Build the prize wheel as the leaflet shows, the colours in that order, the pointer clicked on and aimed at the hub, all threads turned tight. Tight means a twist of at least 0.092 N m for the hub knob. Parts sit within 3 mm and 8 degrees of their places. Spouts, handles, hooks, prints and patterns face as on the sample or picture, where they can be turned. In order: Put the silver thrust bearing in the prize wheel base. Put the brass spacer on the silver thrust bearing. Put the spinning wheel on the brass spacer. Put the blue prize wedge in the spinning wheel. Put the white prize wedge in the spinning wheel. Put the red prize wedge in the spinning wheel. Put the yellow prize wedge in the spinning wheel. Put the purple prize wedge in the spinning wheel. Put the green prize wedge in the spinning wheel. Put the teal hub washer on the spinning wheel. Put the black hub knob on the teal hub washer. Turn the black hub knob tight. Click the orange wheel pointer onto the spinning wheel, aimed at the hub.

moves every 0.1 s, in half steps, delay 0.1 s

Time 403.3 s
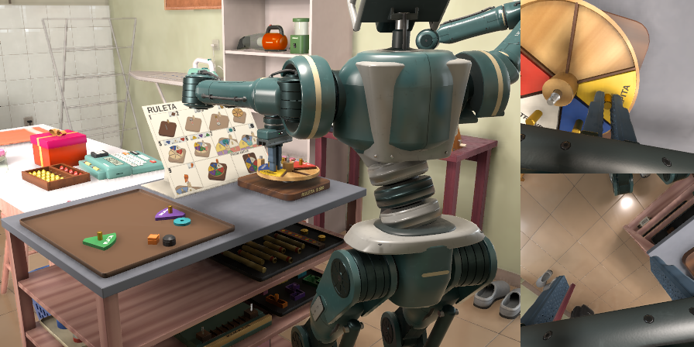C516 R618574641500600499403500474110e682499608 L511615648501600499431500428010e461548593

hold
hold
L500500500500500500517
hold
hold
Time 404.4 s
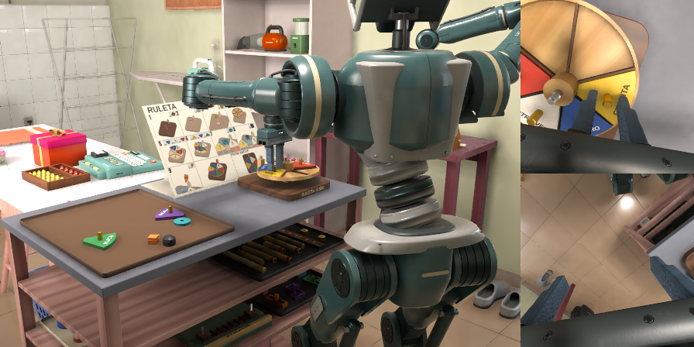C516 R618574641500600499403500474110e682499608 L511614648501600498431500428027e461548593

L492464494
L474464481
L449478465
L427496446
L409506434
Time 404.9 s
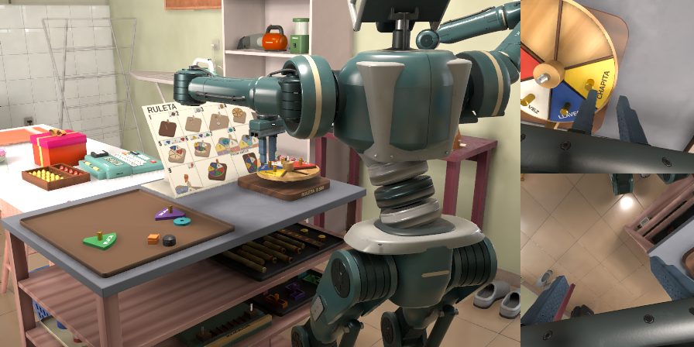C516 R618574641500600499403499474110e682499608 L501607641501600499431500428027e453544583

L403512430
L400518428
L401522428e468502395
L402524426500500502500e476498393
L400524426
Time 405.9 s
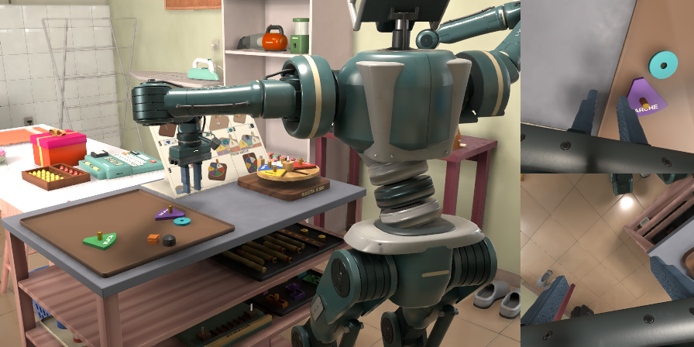C516 R618574640500600499403499474110e682499608 L447619603501600500431500428027e443546529

L437518455500500502500
L463512473
L484508488
hold
hold
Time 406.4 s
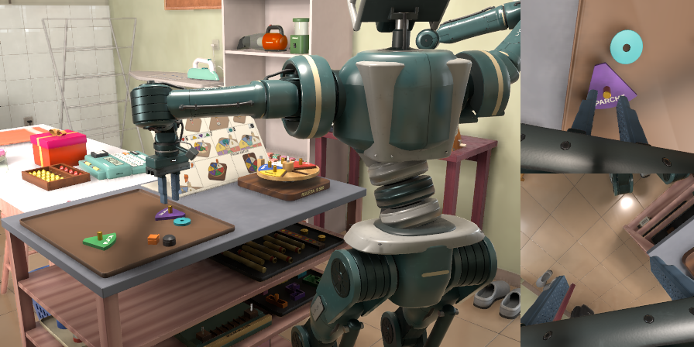C516 R618574641500600499403500474110e682499608 L437622596500600500430500428027e444546524

hold
L500510502
L500520500
L500528500
L500530500
L500524500
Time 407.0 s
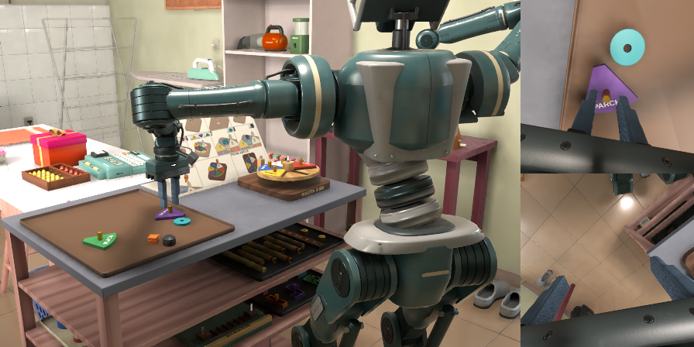C516 R618574641500600499403500474110e682499608 L437626596500600500431500428027e444546526

L500514500
L500506500
hold
hold
L500500500500500500473
hold
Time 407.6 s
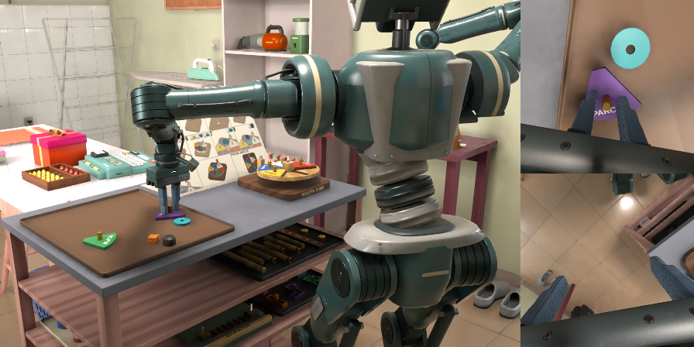C516 R618574641500600499403500474110e682499608 L437629596500600500431500428027e444547526

hold
hold
hold
hold
L500498500
L500492500
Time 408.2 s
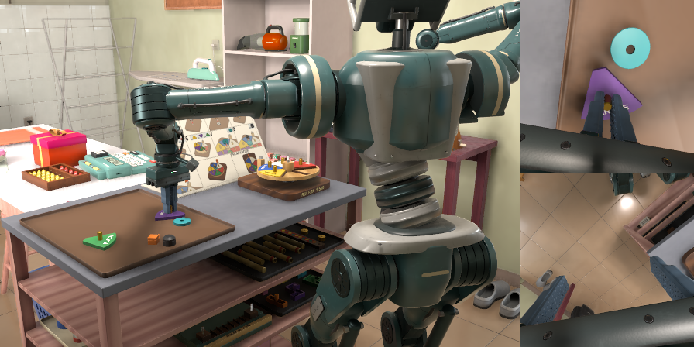C516 R618574641500600499403500474110e682499608 L437629596500600500431500428010e444547526

L500482502
L508468504500494500500
L520456510500484500500
L549452527502466500500
L579456544500448500500
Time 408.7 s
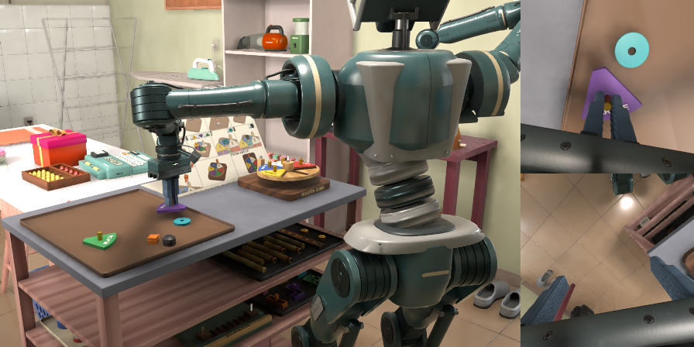C516 R618574641500600499403500474110e682499608 L439623597500600500435500424010e444546525

L603458556500432500500
L613460562500422500500
Re500500500 L617462564500416500500e492492590
L619466565500416498500
L619466567502416500500
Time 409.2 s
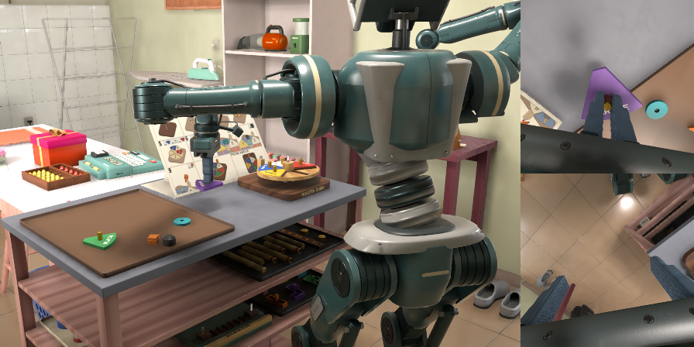C516 R618574641500600499403500474110e682499608 L466611611499600500491500400010e442546541

L619472565500416500500
L619476565502414500500e529488623
L619480565502414500500e539484621
L619490565502416498500
L617502564500418498500
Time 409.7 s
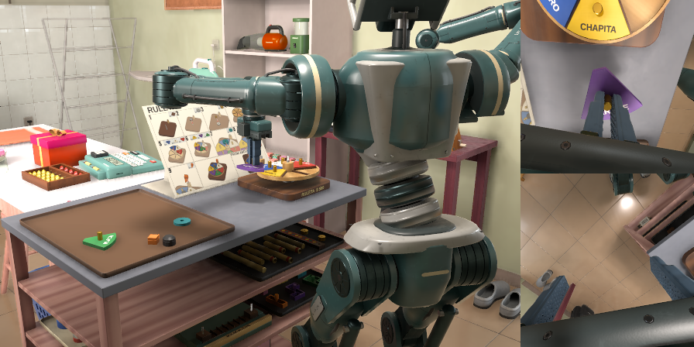C516 R618574641500600499403500474110e682499608 L498604629499600500563500422010e448543573

L605520558500426500500
L589534548502436500500
L559534531502456500500
L530524517502478500500
L510512506502492500500
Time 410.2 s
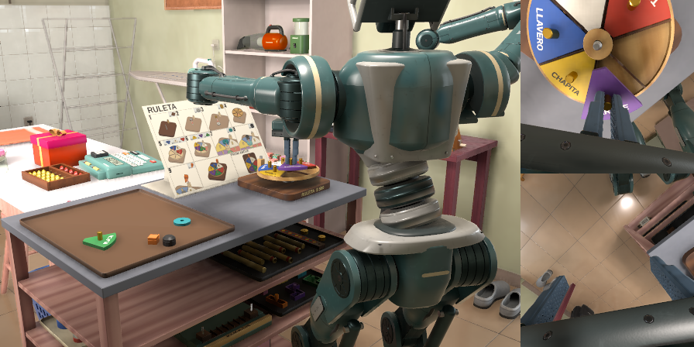C516 R618574641500600499403500474110e682499608 L524609643500600500597500474010e465546598

hold
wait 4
L498500500
hold
hold
hold
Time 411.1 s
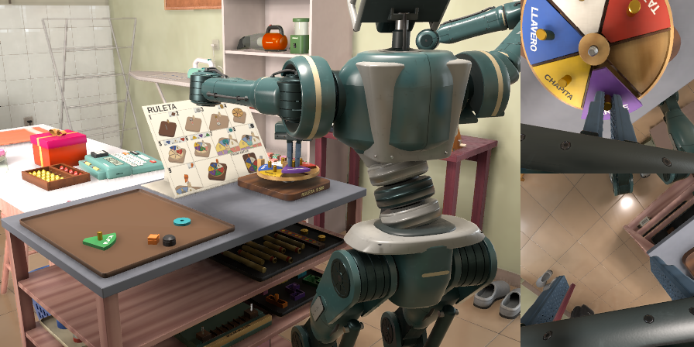C516 R618574641500600499403500474110e682499608 L525610643500600501597500476010e465547598

L498504502498500496500
L498506504
L498510506498498496500
L500512504498500496500
L500510502
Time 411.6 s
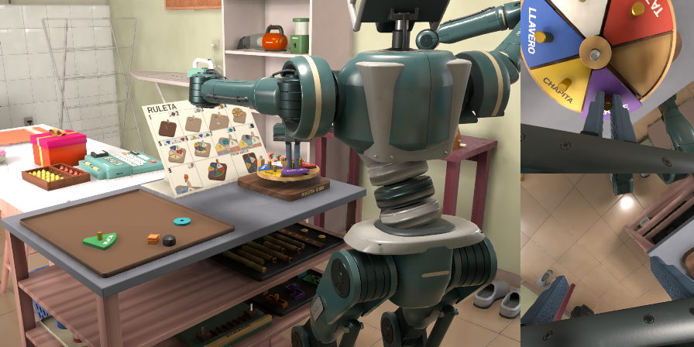C516 R618574641500600499403500474110e682499608 L524612644502600499597497477010e465548598

L500508500
L500506500
L502508500
L500508500
L500508500
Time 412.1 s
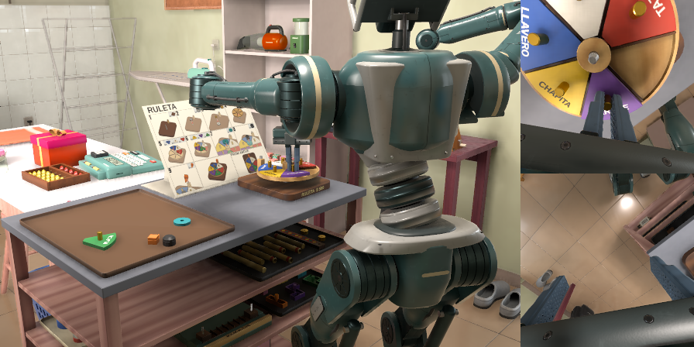C516 R618574641500600499403500474110e682499608 L525614644503600499597497476010e465549597

hold
hold
hold
hold
L500500500500500500517
hold
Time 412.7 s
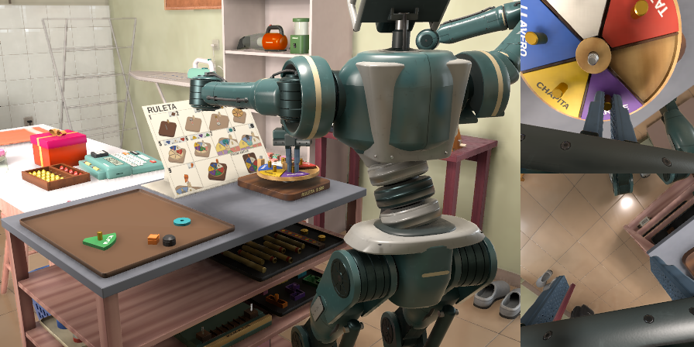C516 R618574641500600499403500474110e682499608 L525615644503600499597497476014e465549598

hold
hold
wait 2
L500498500
L500490500
L498480498
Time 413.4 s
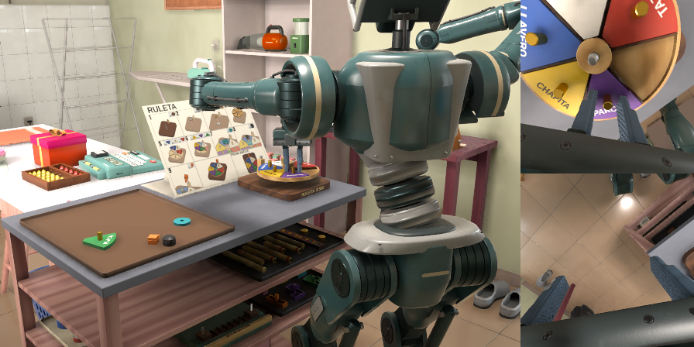C516 R618574641500600499403500474110e682499608 L525615644503600499597497476027e465549598

L494466496
L486454490
L465462473500504500500
L437478453500508500500
L413492434498510500500e438488413
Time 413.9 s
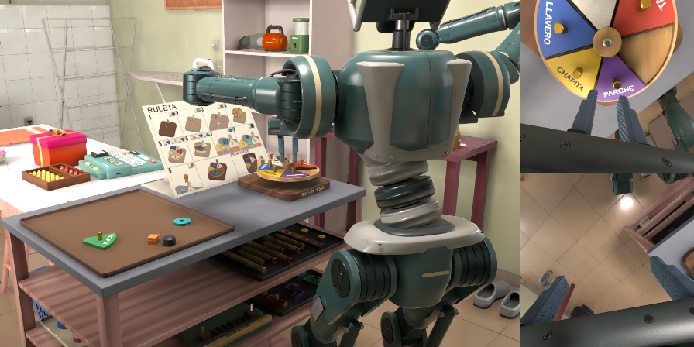C516 R618574641500600499403499474110e682499608 L519606640503600499597497474027e461545594

L402500422498512500500
L398506418500512502500
L396510418500512502500
L396512418500512500500
L396514418500512500500
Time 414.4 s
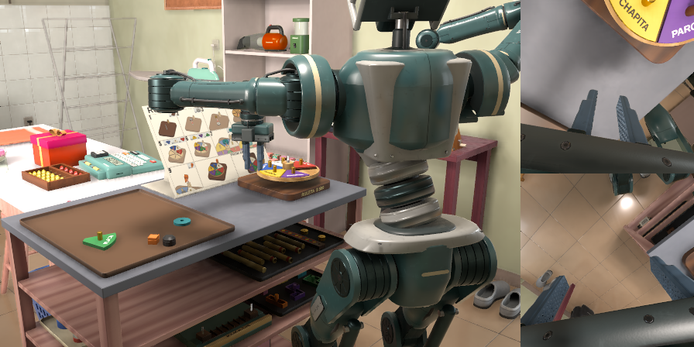C516 R618574641500600499403499474110e682499608 L492607619502600499593498464027e445545564

L394516418500512502500
L396516420498512502500
L396518420498512502500
L394518420500512502500
L396518420500512500500e528498397
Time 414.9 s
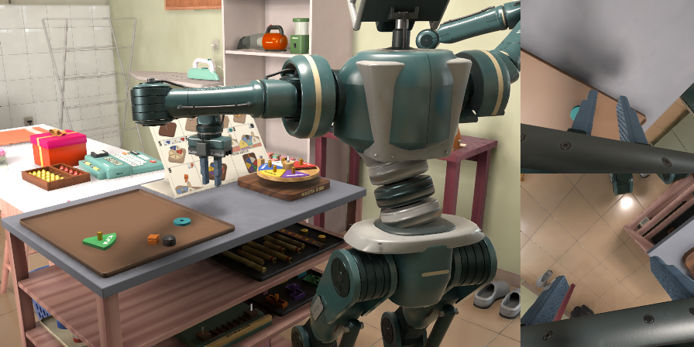C516 R618574641500600499403499474110e682499608 L463611597501600499589498454027e443545529

L394518418500512500500e532502409
Re500504500 L394518418500514502500e534502423
L396516420500514502500e529498439
L394516420500512502500e525496451
L394518418500512500500e519498464
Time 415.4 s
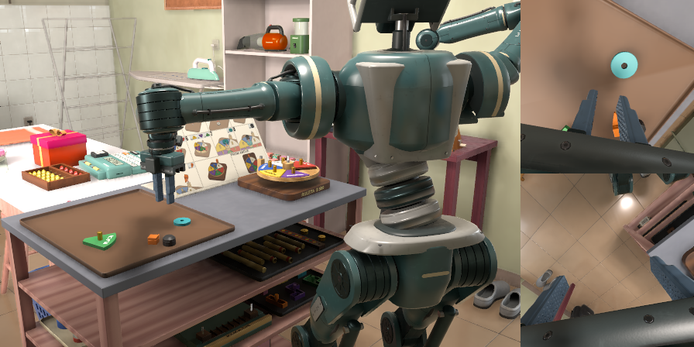C516 R618574641500600500403500474110e682500608 L435616575501600500583499444027e452545506

L396516420500514500500e515500474
L398516420500514502500e508500486
L407514430500512502500e502502494
L421514438500510502500e496502502
L449510461e498502504
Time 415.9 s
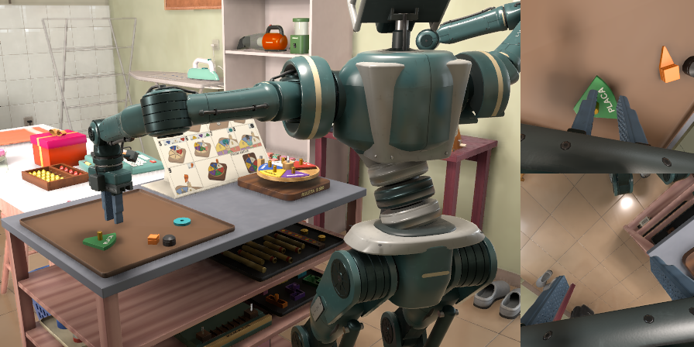C516 R618574641500600499403500474110e682500608 L408620555501600500576499435027e455545500

Re500500502 L474508481e498504504
L490504494500502500500
hold
hold
L502500502
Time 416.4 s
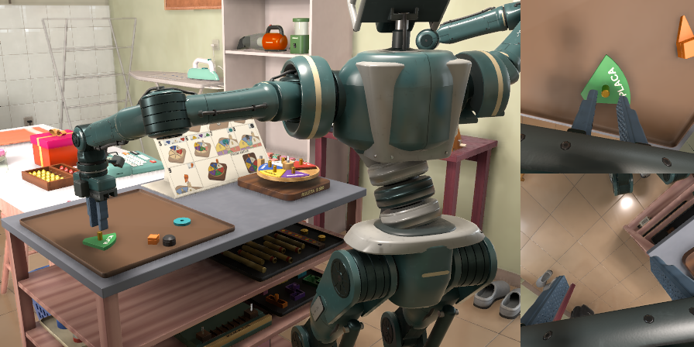C516 R618574641500600499403500474110e683500608 L402622551501600501575500434027e455546500

L500502502
L500510502
L498520502
L498528502
L498528502
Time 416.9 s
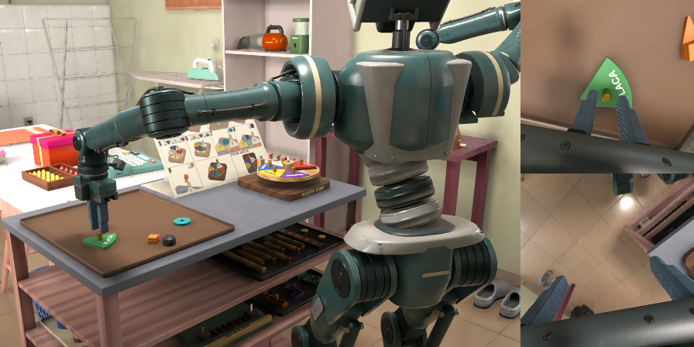C516 R618574641500600499403500474110e683500608 L402625551500600500575500434027e454546501

L498522502
L498514502
hold
hold
hold
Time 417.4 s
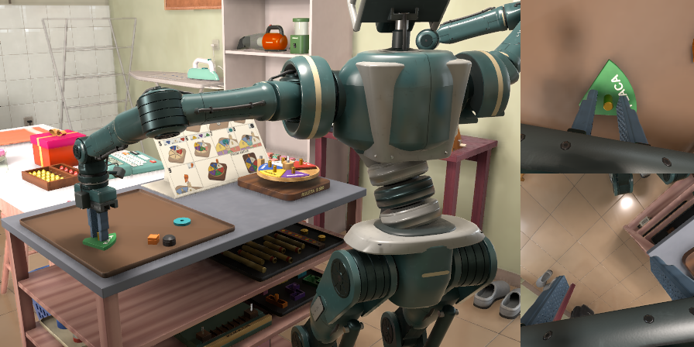C516 R618574641500600499403500474110e683500608 L402629552500600500575500434027e453546504

hold
L502500500
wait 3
L500500500500500502473
hold
L500500500500500500500
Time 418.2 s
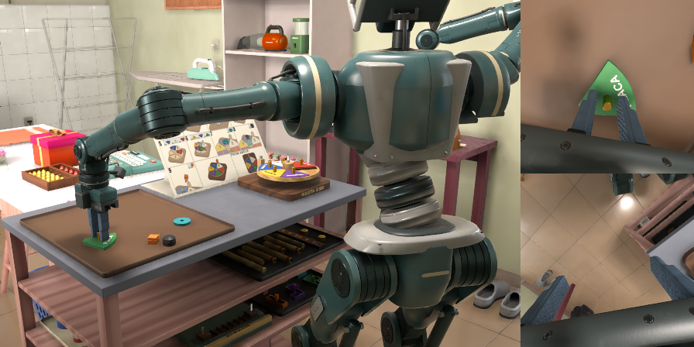C516 R618574641500600499403500474110e683500608 L402629552500600500575501434022e453546503

hold
hold
hold
L500496500
L500488500
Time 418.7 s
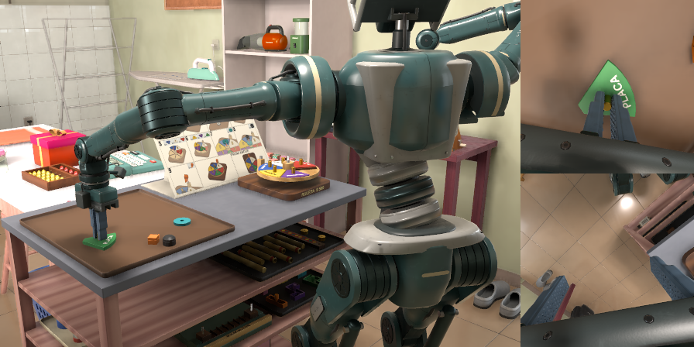C516 R618574641500600499403500474110e683500608 L402629552500600500575500434010e453546503

L504476502
L512466508
L531464525500502500500
L557468543500504500500e506498488
L579472562500504500500e506502494
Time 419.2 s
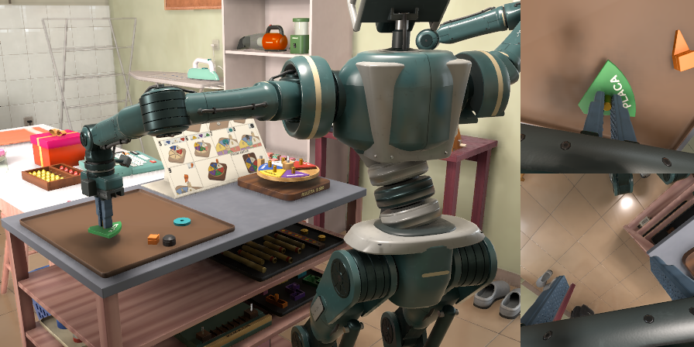C516 R618574641500600499403500474110e683500608 L409621557500600500574500433010e455545500

L593476572500504500500e498502502
L600480578500506498500e492500512
L604480580500506498500e483500526
L602480580500506498500e479504536
L602482580500506500500
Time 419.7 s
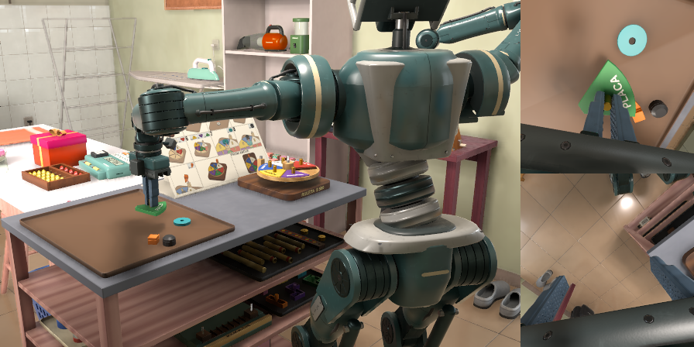C516 R618574641500600499403500474110e683499608 L435615577500600500570500429010e452545505

L602484578500506500500
L602482578500506498500
L602482578500504498500
L604484580500504498500
L602484578502506500500
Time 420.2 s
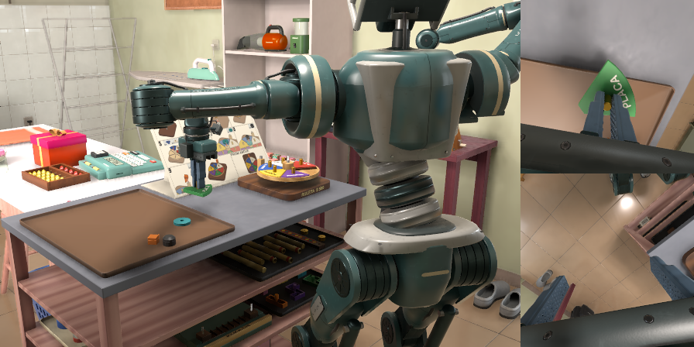C516 R618574641500600499403500474110e683500608 L461610596500600500567500426010e445545520

L600484578502506500500
L602484580500506500500e493496630
L600484578500504498500e505492634
L600484578500504498500e519490628
L602486578502506500500e533496633
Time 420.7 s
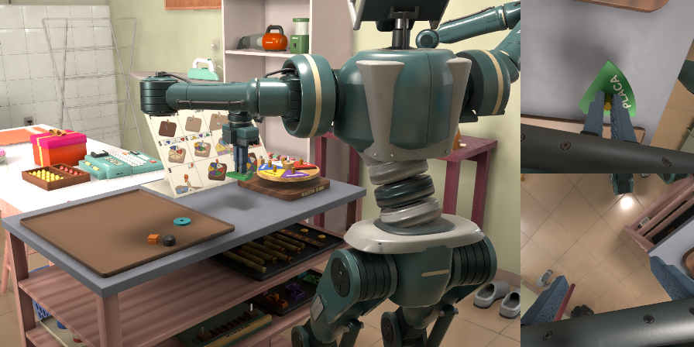C516 R618575641500600499403500474110e682499608 L488606617500600500563500423010e443545553

L602488580502506500500e545496629
L602492580500506500500e555496623
L600494578500506500500e566498613
L602500578502506500500e574500604
L598506578502506498500e578502592
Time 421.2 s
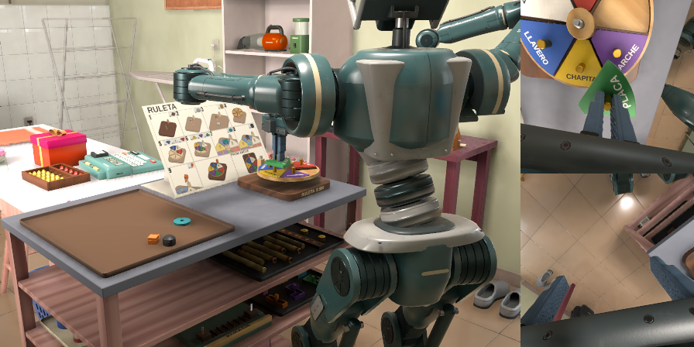C516 R618575641500600499403500474110e682499608 L516604638499600499559500419010e456544587

L594512574502506498500
L575518558502504500500
L551526539
L526526523500502500500
L508522510
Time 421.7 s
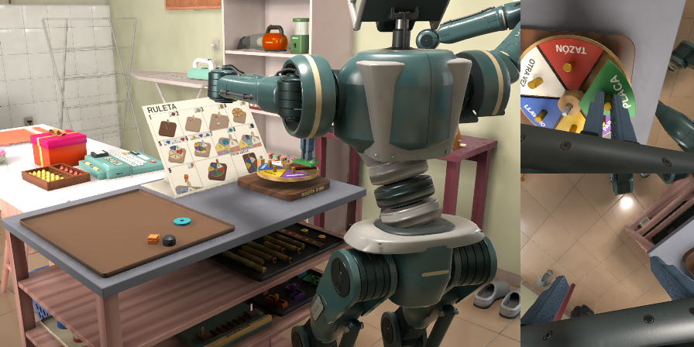C516 R618574641500600499403500474110e683499608 L537609653500600500556500417010e477547608

L500514502
hold
L500502500
L500500500
hold
L500502500
L498506502
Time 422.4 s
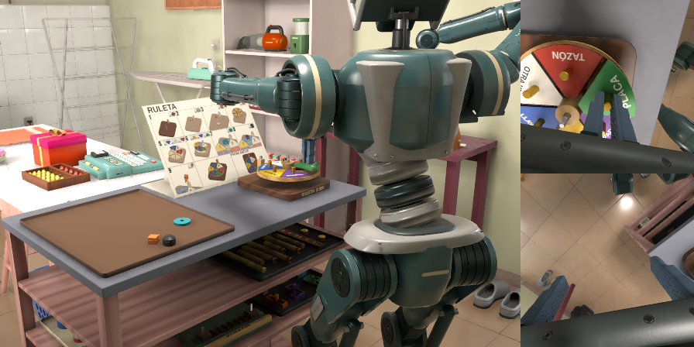C516 R618574641500600499403500474110e683499608 L537611654500600500556500417010e477548608

L496510502
L496512502
L496512500
L498510500
L500508500
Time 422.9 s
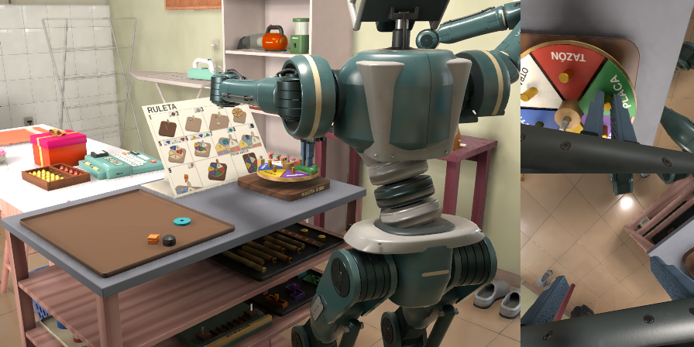C516 R618574641500600499403500474110e683500608 L536613654500600500556500417010e477549608

L500508500
L500508500
L500508500
hold
L500502498
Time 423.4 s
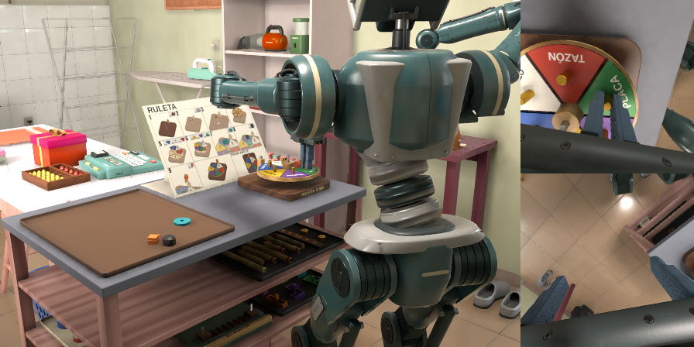C516 R618574641500600499403500474110e683500608 L536615654500600500556500417010e477550608

hold
L500502500
hold
L500502500500500498540
L500502500500500498540
L500502500500500500540
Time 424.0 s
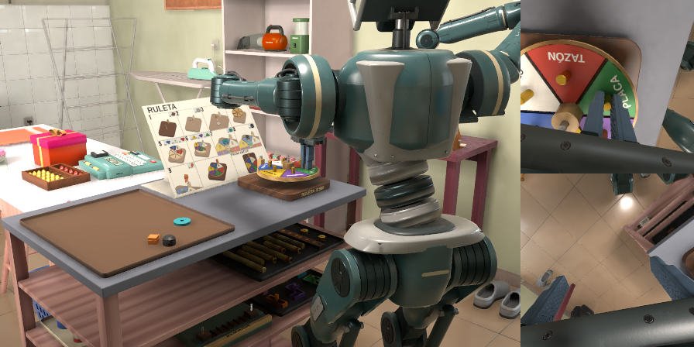C516 R618574641500600499403500474110e683499608 L536615654500600500556500417010e477550608

L500500500500500500540
L500500500500500500533
hold
hold
hold
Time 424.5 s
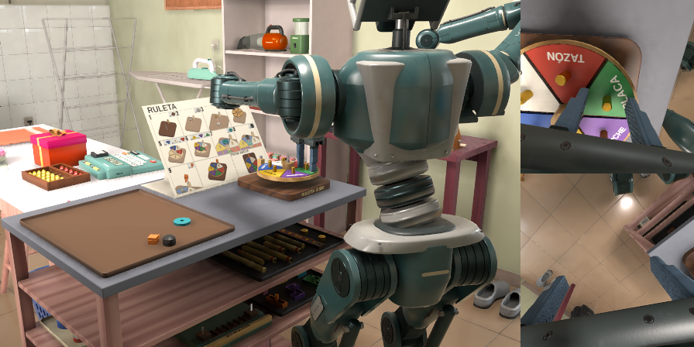C516 R618574641500600499403500474110e683499608 L536616654500600500556500417055e477550608

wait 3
L500498500
L500494500
L500486500
L492466494
L480438484
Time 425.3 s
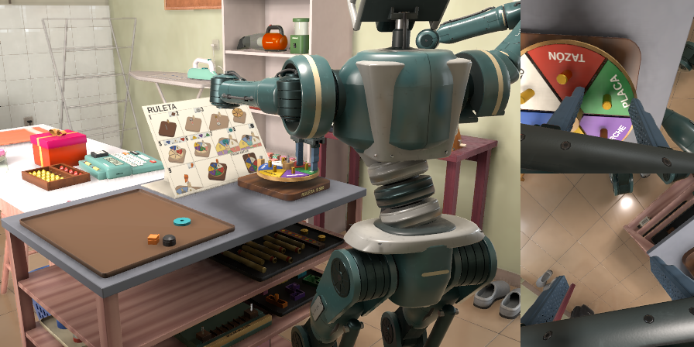C516 R618574641500600499403500474110e683499608 L536614654500600500556500417061e477549608

L457432467
L431446445
L411472428
L402494420
L400512418
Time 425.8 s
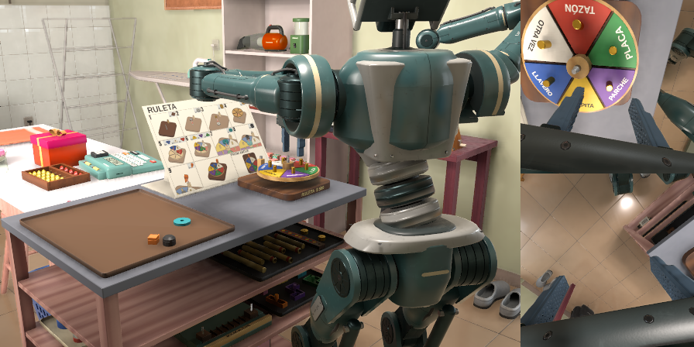C516 R618574641500600499403499474110e683500608 L519601641500600500556500417061e458543590

L398524414
L400530414e439508377
L400534416e453506373
L400538418e465508365
L400540418
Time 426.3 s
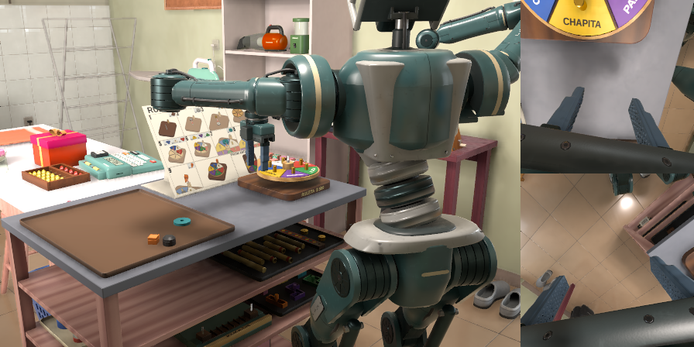C516 R618574641500600499403499474110e683500608 L494607621500600501556500417061e445545564

L398542416
L400542418
L400540418
L400538418
L406536424500500500500
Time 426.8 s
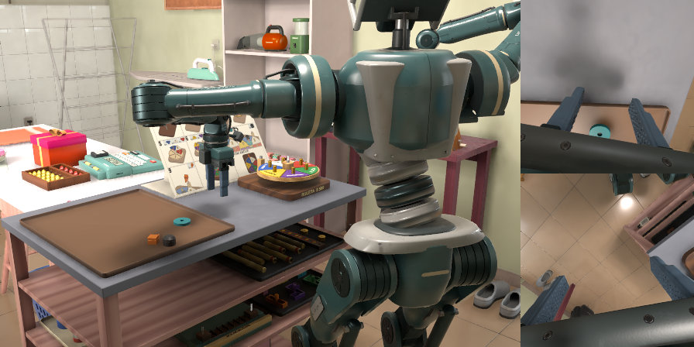C516 R618574641500600499403499474110e683500608 L464619596500600500556500417061e445546523

L417532432
L437526449e515498452
L463518469e509502476
L484510488e502502492
L494504496
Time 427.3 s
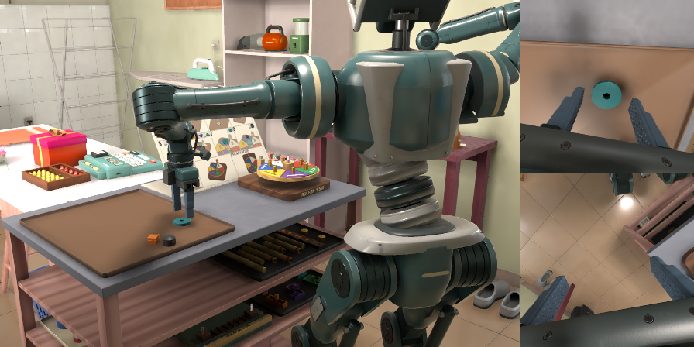C516 R618574641500600499403500474110e683500608 L447626582500600500556500417061e449544512

hold
hold
hold
L502506502
L502514502
L500520500
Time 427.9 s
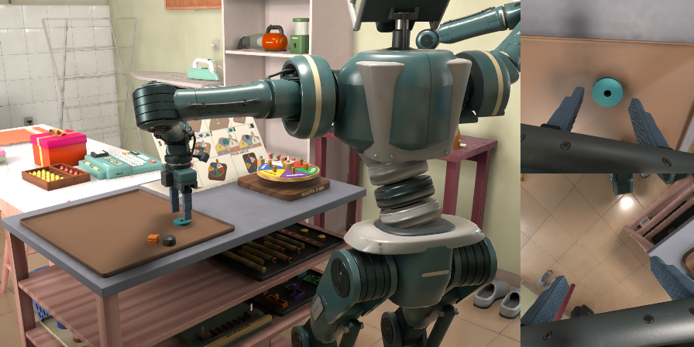C516 R618574641500600499403500474110e683500608 L447627582500600500556500417061e448545512

L502522500
L502516500
L500510500
hold
hold
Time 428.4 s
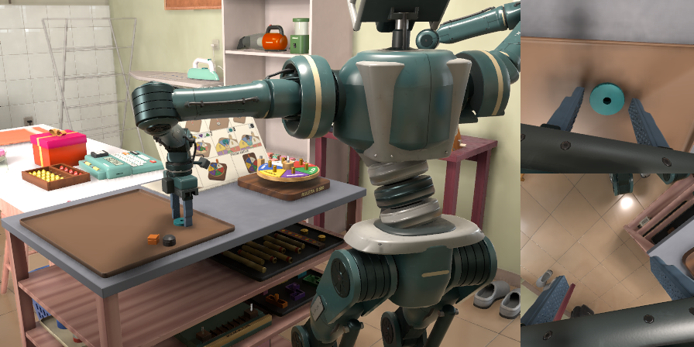C516 R618574641500600499403500474110e683500608 L447632582500600500556500417061e448545514

hold
L500500500500500500460
L500500500498500500460
L500500500498500500460
L500500502500500500460
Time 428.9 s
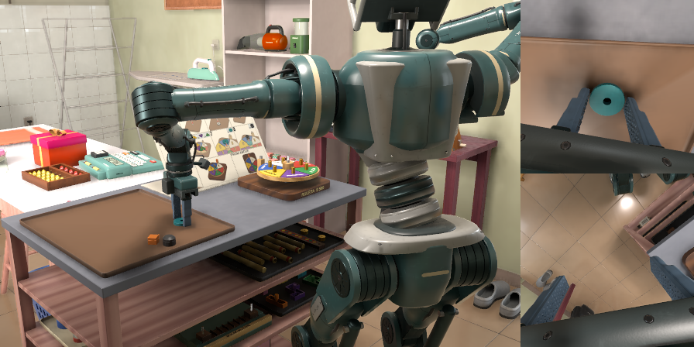C516 R618574641500600499403500474110e683500608 L447632583500600500556500417045e448545514

L500500500500500500490
L500500500500500500490
L500496500500500500490
L500488500
L504476504
L512466510
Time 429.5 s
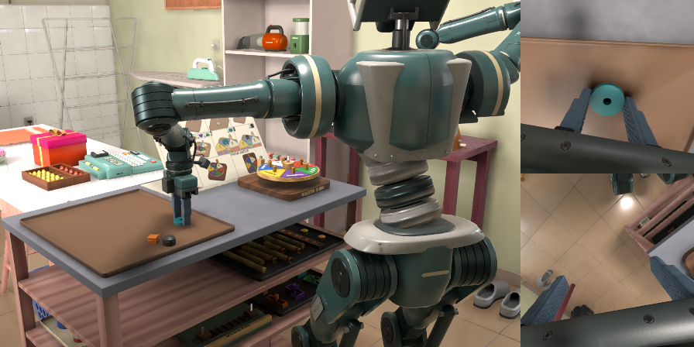C516 R618574641500600499403500474110e683500608 L447630583500600500556500417043e448545514

L527462529
L549464551
L569468571
L580470584
L584470588
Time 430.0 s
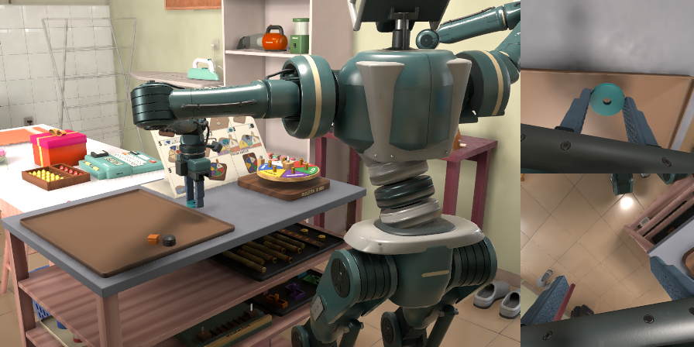C516 R618574641500600499403500474110e683500608 L459620595500600499556500417043e444546527

L586470590e486504614
L588472590e495498624
L588474592e505494626
L586474590
L586474590
